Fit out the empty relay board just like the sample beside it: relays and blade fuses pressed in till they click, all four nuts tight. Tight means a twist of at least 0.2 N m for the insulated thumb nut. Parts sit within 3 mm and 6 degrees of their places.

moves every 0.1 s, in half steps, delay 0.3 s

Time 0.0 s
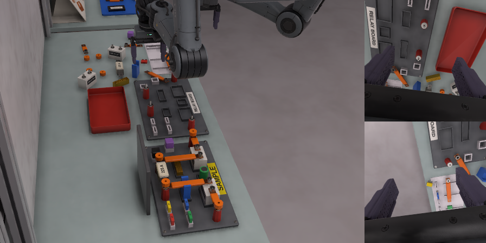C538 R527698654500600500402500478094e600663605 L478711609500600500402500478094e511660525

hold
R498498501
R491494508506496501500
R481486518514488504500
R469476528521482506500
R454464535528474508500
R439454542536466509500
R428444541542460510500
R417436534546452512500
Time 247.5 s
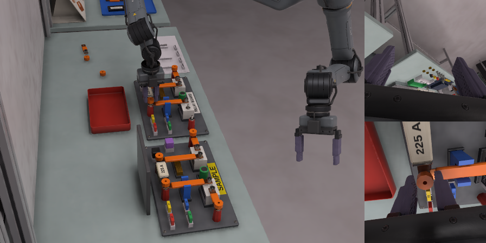C538 R480752606500600500589500546030e456654669 L607717488507586449582466454094e649698589

R498500500500398500500
R500500500500398500500
R500500500500396500500e494474485
R500500500500396500500
R500500500500398500500
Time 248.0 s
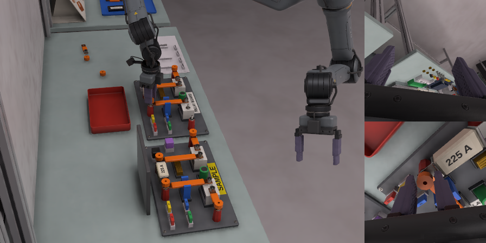C538 R479752606500600500512500599030e454648665 L607717488507586449582466454094e649698588

R502500500500398500500
R500500500500396500500
R500500500500396500500e496474484
R500500500500398500500
R500498498500398500500
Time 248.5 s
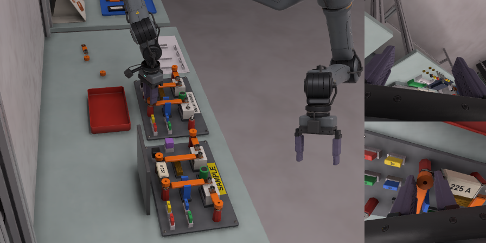C538 R480752606500600500424500565030e453642661 L607717488507586449582466454094e649698588

R500498500500398500500
R500500500500398500500e499470480
R500500500500398498500e500476484
R500500500500396500500e499488494
R500500500500396500500e500496498
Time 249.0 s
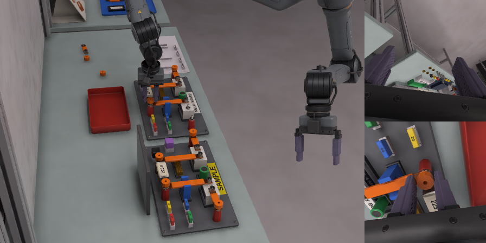C538 R480752606499600500402500482030e453637657 L607717488507586449582466454094e649698588

R500500500500398500500e500500500
R498500500500422500500
R500500500500462500500
hold
hold
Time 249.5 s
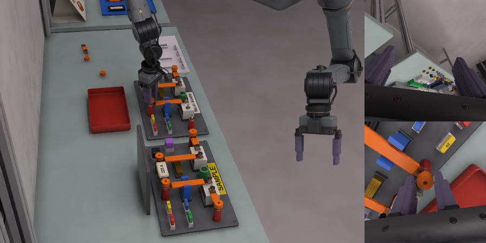C538 R480752606500600500460500408030e453634655 L607717488507586449582466454094e649698588

hold
R500500502500502500470
hold
R500500500
hold
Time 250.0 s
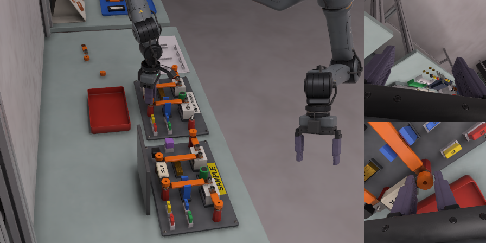C538 R480752606500600500476500403030e453633654 L607717488507586449582466454094e649698588

hold
hold
R500500500500522500500
R500500500500564500500
R500500500500594500500
R500500500500602500500
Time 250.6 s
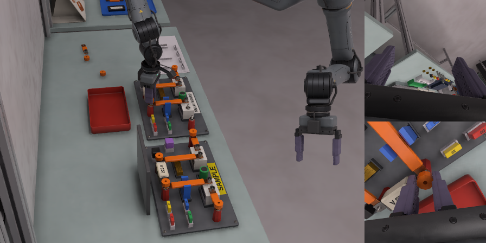C538 R480752606500600500476500403025e453633654 L607717488507586449582466454094e649698588

R500500500500602498500
R500500500500602498500
R500500500500604500500
R500500500500604500500
R500500500500602500500e504518512
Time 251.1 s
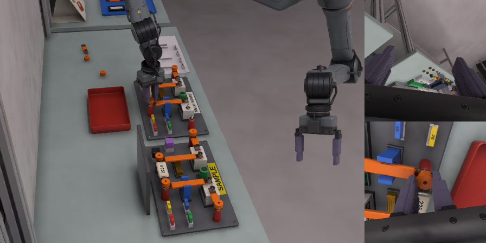C538 R480752606500600500413500451025e453639659 L607717488507586449582466454094e649698588

R500500500500602500500
R500500500500604500500
R500500500500602500500
R500500500500602500500
R500500500500604500500
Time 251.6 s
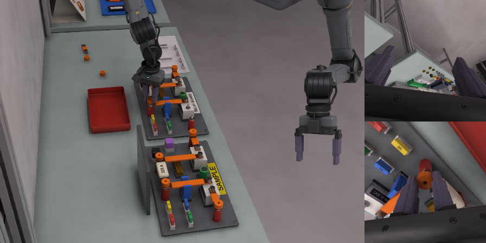C538 R480752606500600500411500545025e453645664 L607717488507586449582466454094e649698589

R500500500500602500500e503514510
R500500500500602500500
R500500500500604500500
R500500500500604500500
R500500500500602500500
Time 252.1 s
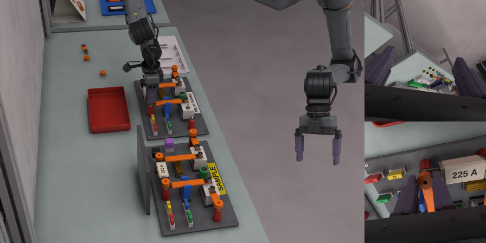C538 R480752606500600500488500599025e455651667 L607717488507586449582466454094e649698589

R500500500500602500500
R500500500498604500500e505514509
R500500500498604500500
R500500500500602500500e505508505
R500500500500602500500e500498500
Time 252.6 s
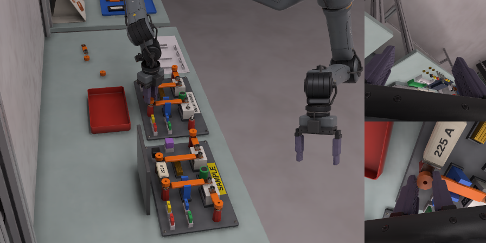C538 R480752606500600500582500557025e457658670 L607717488507586449582466454094e649698588

R500500500500602500500
R500498500500604500500e498498500
R500498500500604500500
R500498500500602500500e502506504
R500498500500580500500
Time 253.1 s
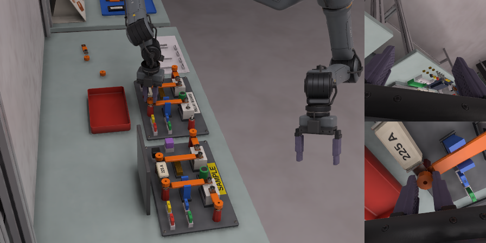C538 R480752606500600500596500474025e458659671 L607717488507586449582466454094e649698589

R500498500500538500500
hold
hold
hold
hold
